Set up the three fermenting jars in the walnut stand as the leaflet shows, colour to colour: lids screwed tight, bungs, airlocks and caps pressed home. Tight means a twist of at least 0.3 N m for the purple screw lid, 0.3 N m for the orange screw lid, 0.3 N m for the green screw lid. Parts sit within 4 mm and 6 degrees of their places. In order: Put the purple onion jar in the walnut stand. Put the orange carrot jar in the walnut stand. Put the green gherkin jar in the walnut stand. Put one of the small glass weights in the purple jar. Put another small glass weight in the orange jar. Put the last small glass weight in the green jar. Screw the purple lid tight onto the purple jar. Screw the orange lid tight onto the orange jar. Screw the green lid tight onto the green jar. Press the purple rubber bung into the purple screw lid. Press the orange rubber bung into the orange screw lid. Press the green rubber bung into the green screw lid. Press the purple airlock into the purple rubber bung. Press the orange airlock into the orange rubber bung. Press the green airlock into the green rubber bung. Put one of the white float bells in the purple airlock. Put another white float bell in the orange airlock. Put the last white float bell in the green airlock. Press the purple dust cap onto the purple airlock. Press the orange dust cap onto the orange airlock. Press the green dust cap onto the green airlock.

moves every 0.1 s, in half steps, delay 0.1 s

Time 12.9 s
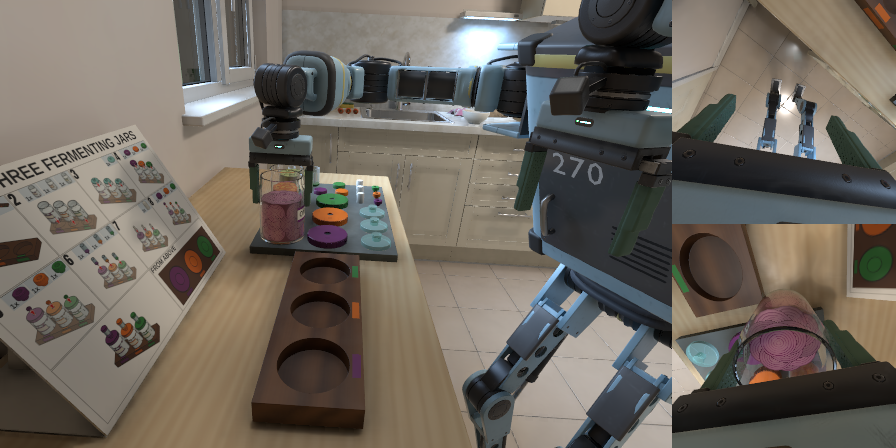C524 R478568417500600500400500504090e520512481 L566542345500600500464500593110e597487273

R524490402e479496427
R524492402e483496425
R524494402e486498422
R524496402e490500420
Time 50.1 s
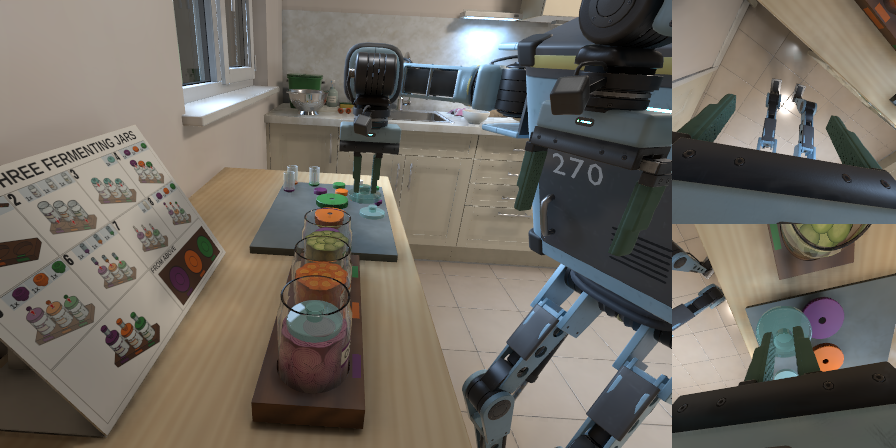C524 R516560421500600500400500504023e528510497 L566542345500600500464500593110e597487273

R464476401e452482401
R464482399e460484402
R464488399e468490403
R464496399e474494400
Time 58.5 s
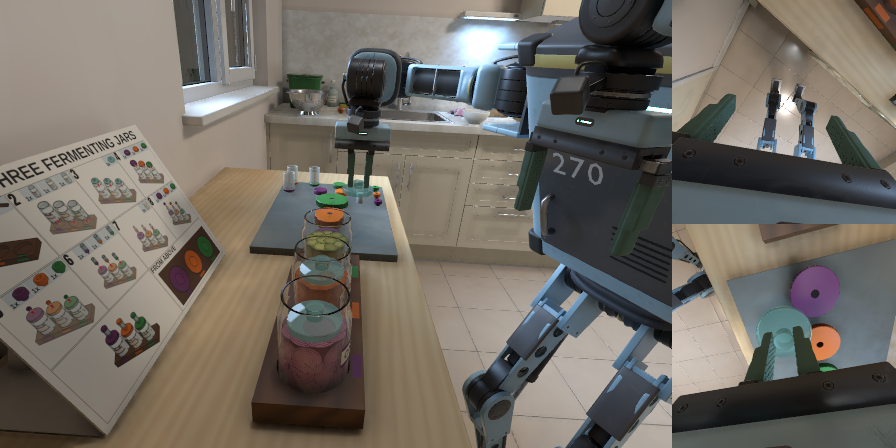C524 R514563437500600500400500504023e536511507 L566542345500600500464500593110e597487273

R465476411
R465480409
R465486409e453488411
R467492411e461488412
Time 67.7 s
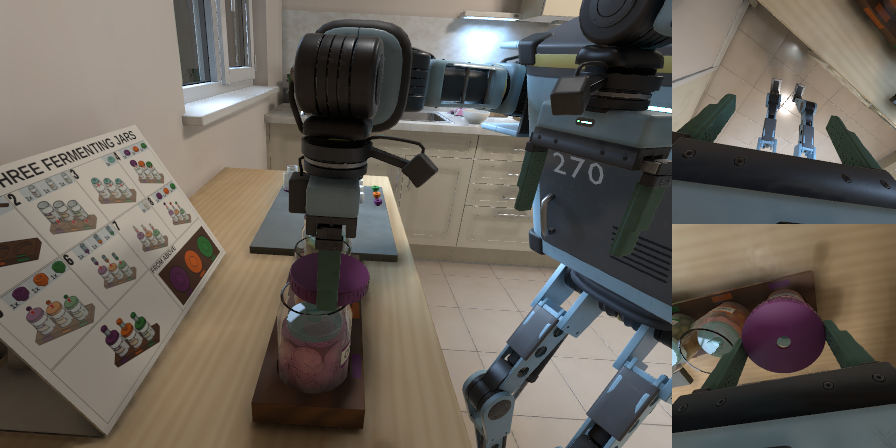C524 R500560341500600500495500400089e526508413 L566542345500600500464500593110e597487273

R492506499
R484512500
R482514500
R486512500
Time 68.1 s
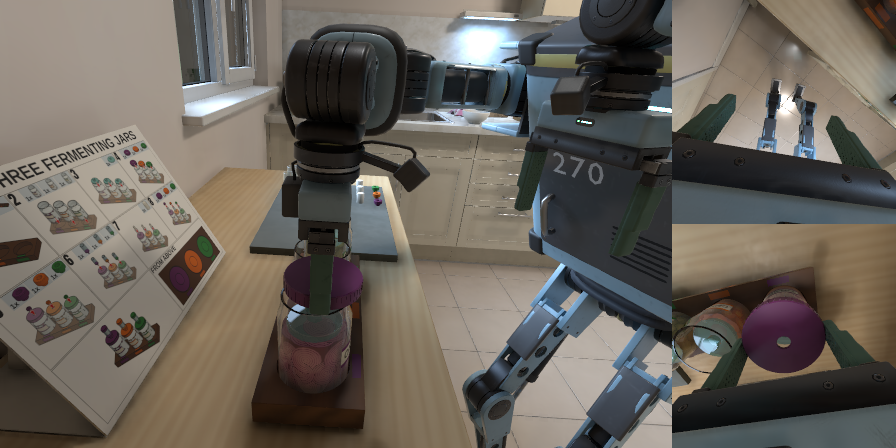C524 R497562341500600500495500400089e527509412 L566542345500600500464500593110e597487273

R492516501
R498522500
R500524500
R500520500
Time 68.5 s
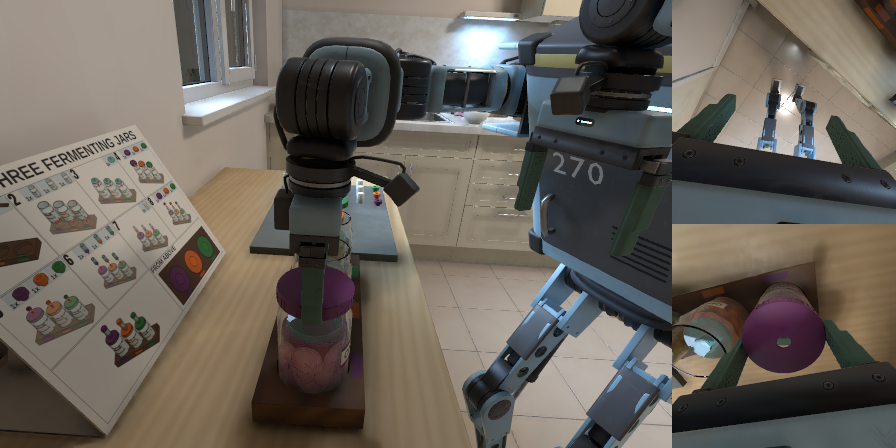C524 R496567341500600500495500400089e527512412 L566542345500600500464500593110e597487273

R500514500
hold
hold
R500514500500544500500
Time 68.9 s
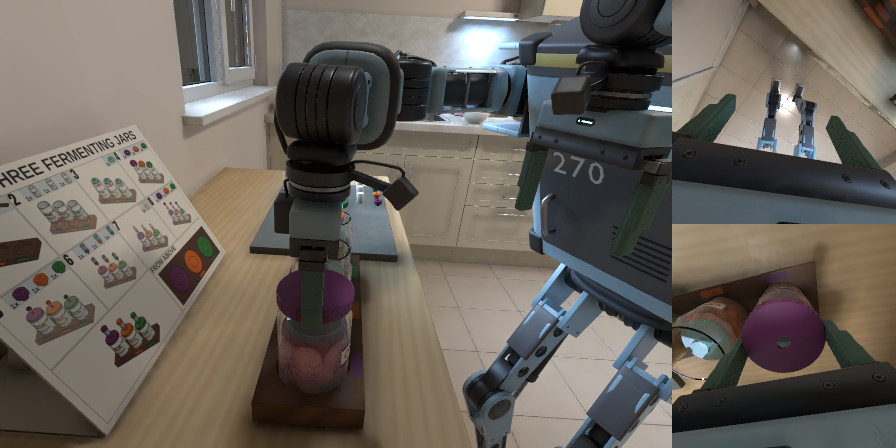C524 R496567341500600500495500400089e527512412 L567542345500600500464500593110e597487273

R500516500498588500500
R500516500498604498500e498504502
R500516500498606498500
R500516498498606500500
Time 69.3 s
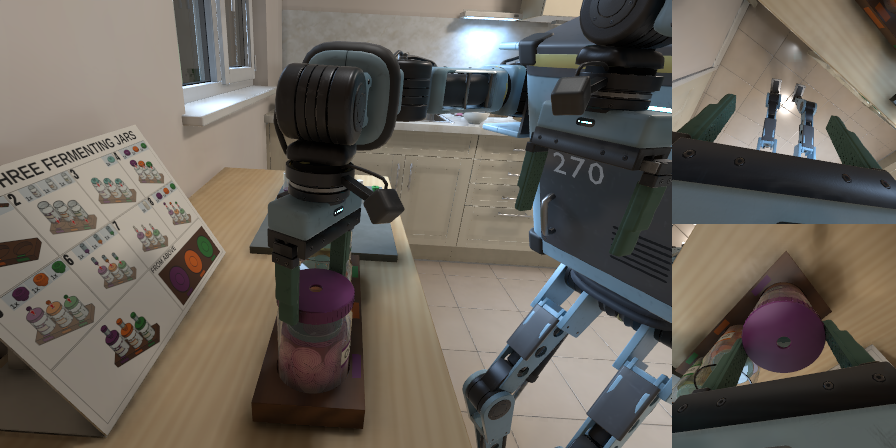C524 R496567342500600500430500428089e527512412 L567542345500600500464500593110e597487273

R500516498498606500500
R500516498498606500500e498506504
R500516498498606500500e498504504
R500516498498606500500e498506504
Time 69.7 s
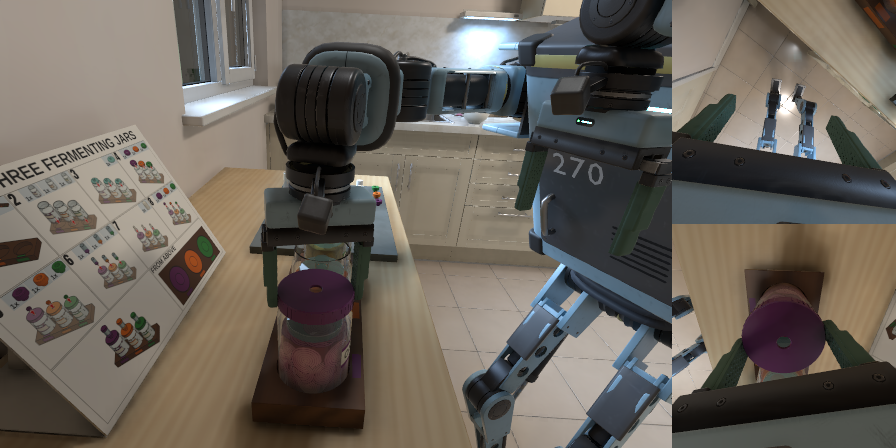C524 R496567342500600500400500500089e527512412 L567542345500600500464500593110e597487273

R500516498498606500500
R498516500498606500500
R498516500498606500500
R498516500498606498500e498506498
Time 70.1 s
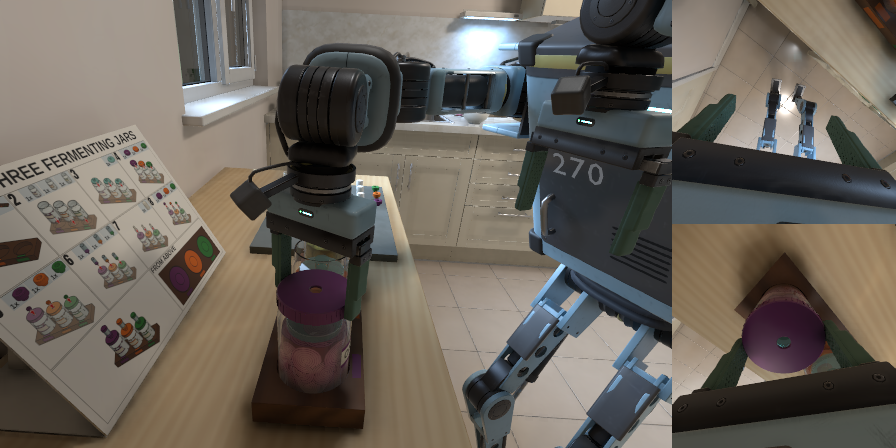C524 R496567342499600500430500571089e527513412 L567542345500600500464500593110e597487273

R498516500498606498500e500504498
R498516500498606498500e500508500
R498516500498606498500e500510502
R498516500496606499500e495510505
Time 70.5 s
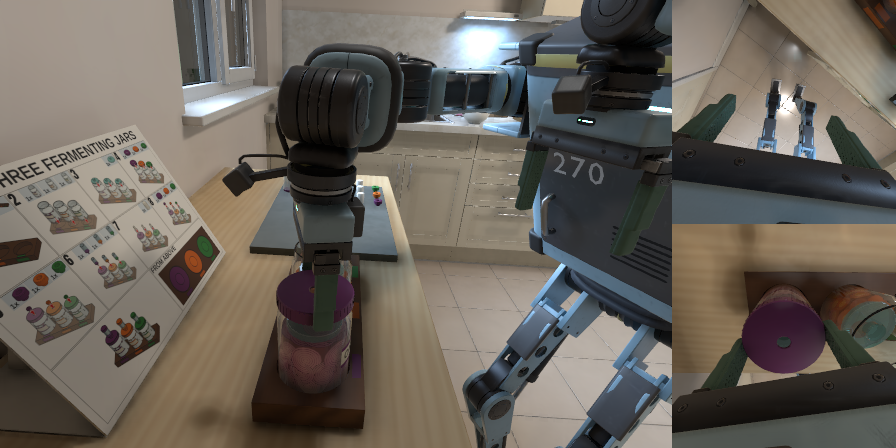C524 R496567341499600501502499600089e527512411 L567542345500600500464500593110e597487273

R498516500496608499500e495510505
R498516500496608499500e496510501
R498516500496606499500e497510506
R498516500496606499500e495508505
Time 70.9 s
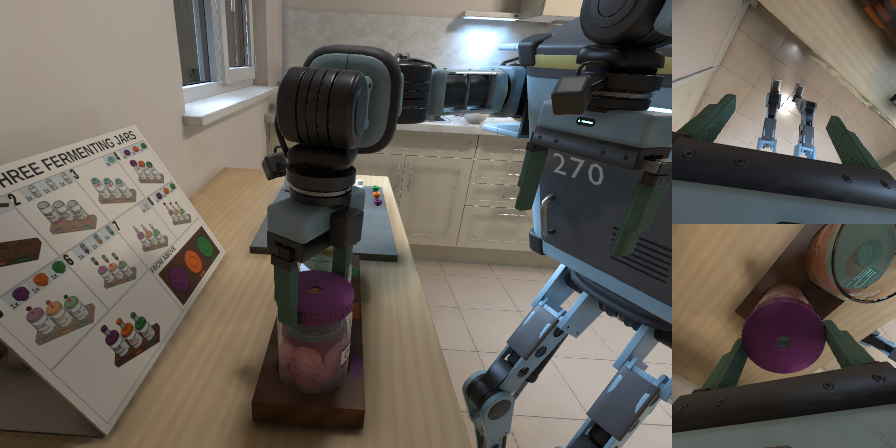C524 R496567341500600501573500568089e527513411 L567542345500600500464500593110e597487273

R498516500498600500500
R498516500498562502500
hold
R498514502500504502500
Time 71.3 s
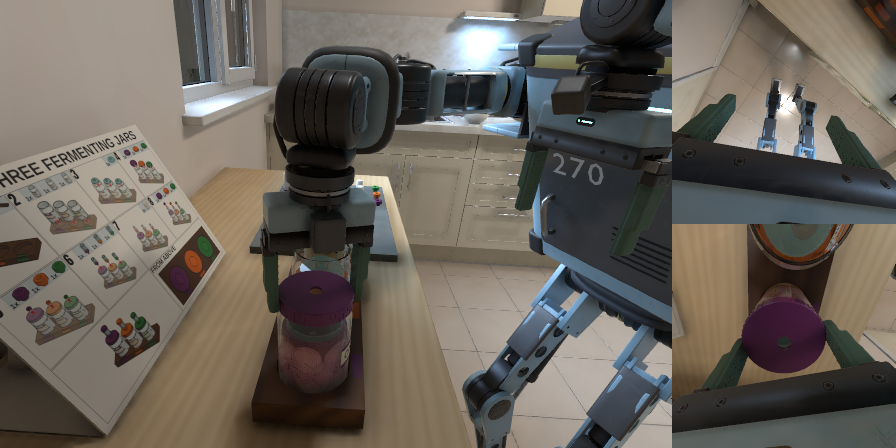C524 R496568341500600500596500527089e527513411 L567542345500600500464500593110e597487273

hold
hold
R498508502
R498502502500500502513
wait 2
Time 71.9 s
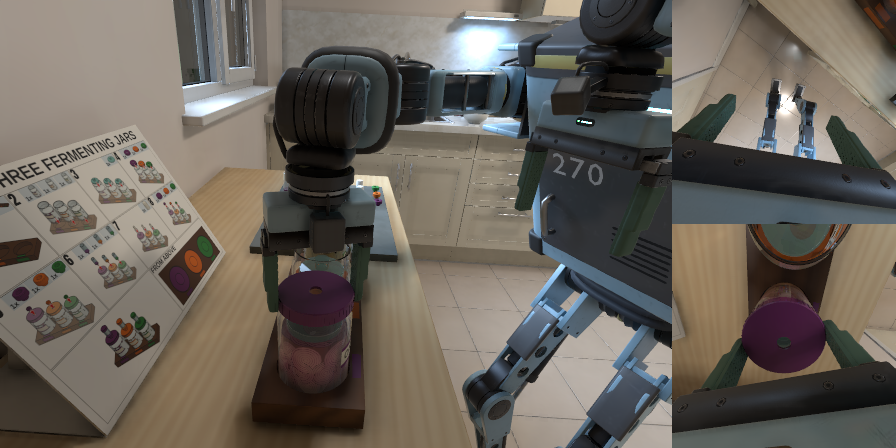C524 R496568341500600500596500527097e527513412 L566542345500600500464500593110e597487273

R500500500
R502500500500494500500
R500500498500456500500
R500500500502414500500
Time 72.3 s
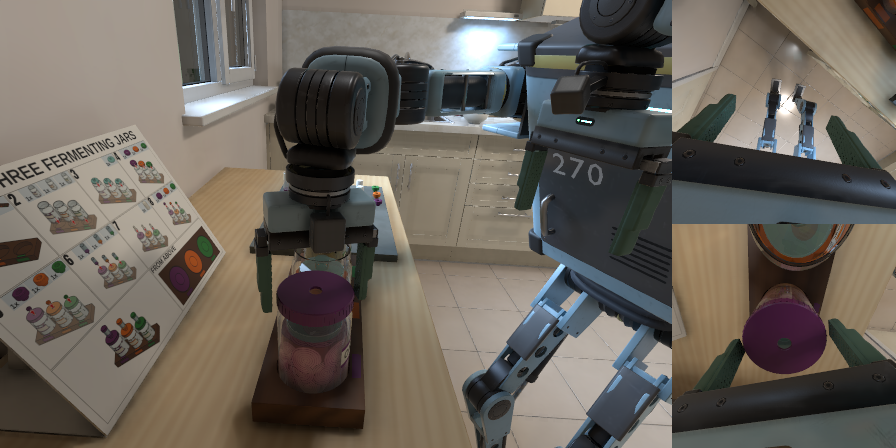C524 R496568342500600500594500533102e527513412 L566542345500600500464500593110e597487273

R500500500502396500500
R500502500500394500500e500494500
R500502500500394500500
R500500500502394500500
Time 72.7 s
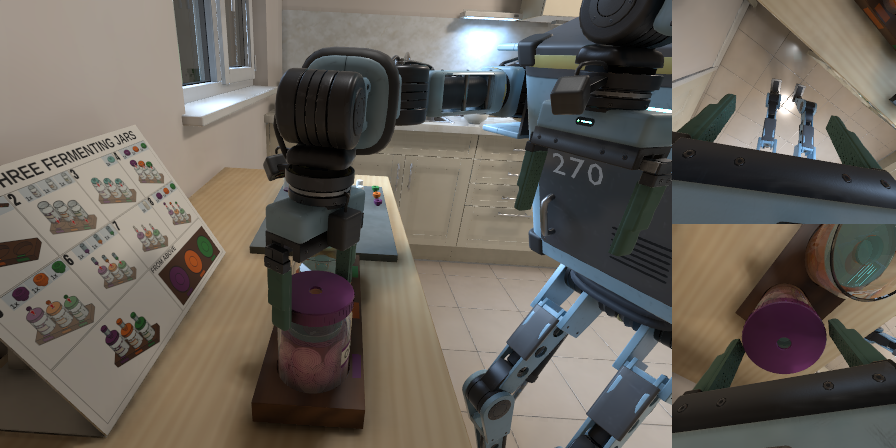C524 R496568341500600500544500590102e527513412 L566541345500600500464500593110e597487273

R502502500502394500500
R502500498500394500500
R500500500500394500500e498494502
R500500500502394500500
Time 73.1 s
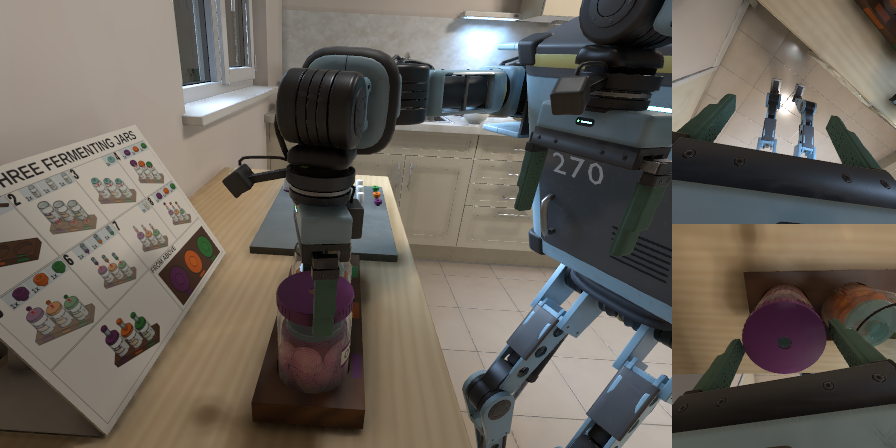C524 R496568341500600500465501594102e527513412 L566542345500600500464500593110e597487273

R500500500502392500500
R500500500500392500500
R500502500500394500500
R500502500500402500500e500494500
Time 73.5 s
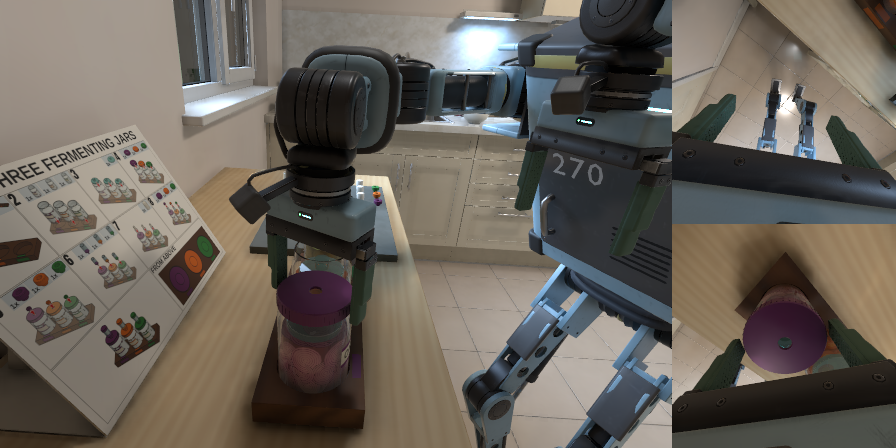C524 R496568341500600500408500538102e527513412 L566542345500600500464500593110e597487273

R500502500500438500500
hold
R500500500
R500500500500500502460
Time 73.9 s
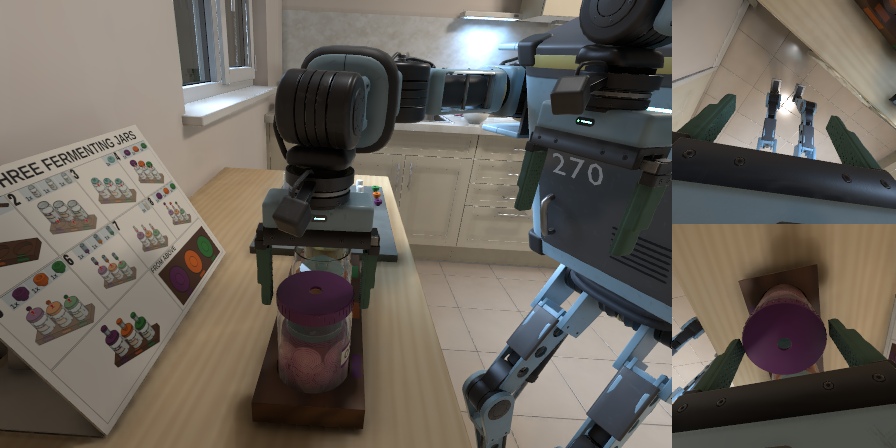C524 R496568341500600500400500502102e527512412 L566542345500600500464500593110e597487273

R500500500500500502460
R500500500500502500460
R500500500500502500460
R502500500500500500490
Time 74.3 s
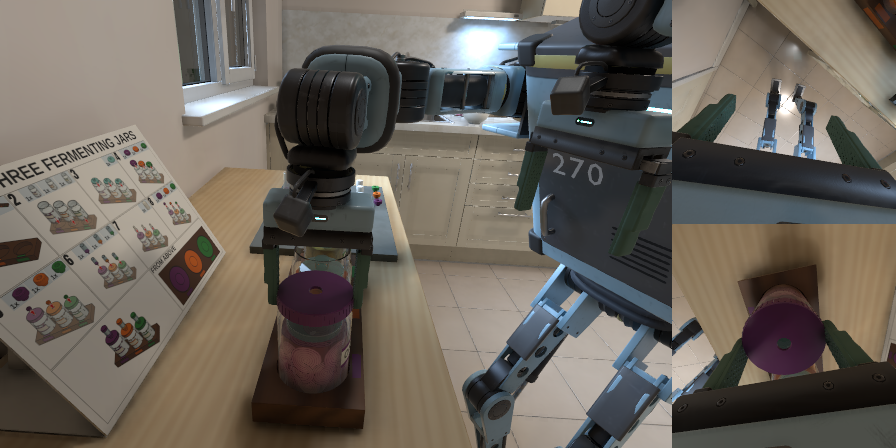C524 R496568341500600499400500502086e527512412 L566542345500600500464500593110e597487273

R502506500500500498490
R502514500500500498490
R502520500
R500526500500506498500
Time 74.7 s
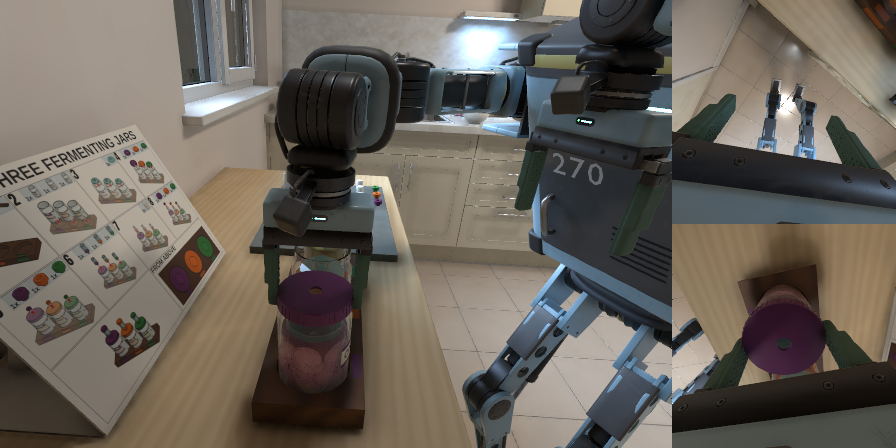C524 R496568341500600499400500502086e527512412 L567542345500600500464500593110e597487273

R500528500500540498500
R502528500500578498500
R502528500500596498500
R502526500498598498500e498512504
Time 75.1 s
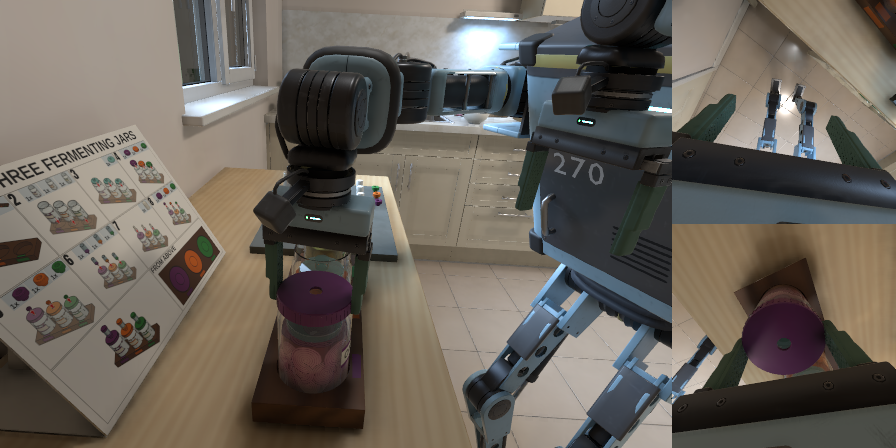C524 R496568341499600500408499540086e527513412 L567542345500600500464500593110e597487273

R502526500498600498500e498510502
R502526500498600498500e498512502
R502526498498598498500e500514502
R502526498498596498500e500514502
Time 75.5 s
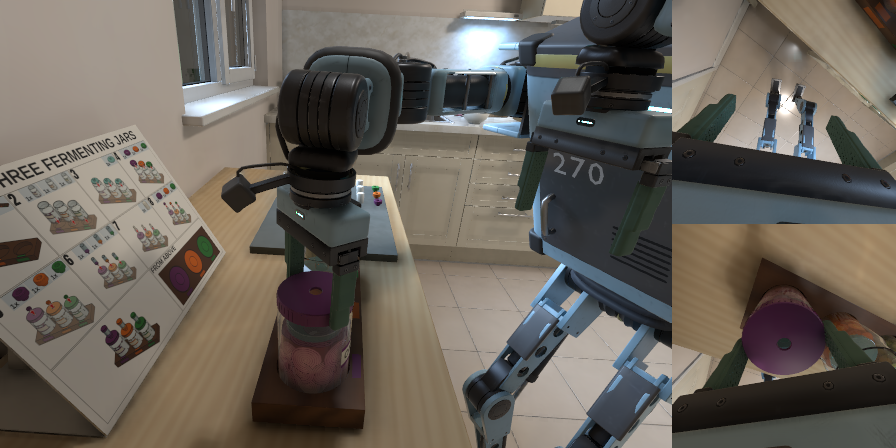C524 R496568341499600500460499592086e527513411 L567542345500600500464500593110e597487273

R502526498496578498500
R502524498496558498500
R502524498496550498500
R502524498498546498500
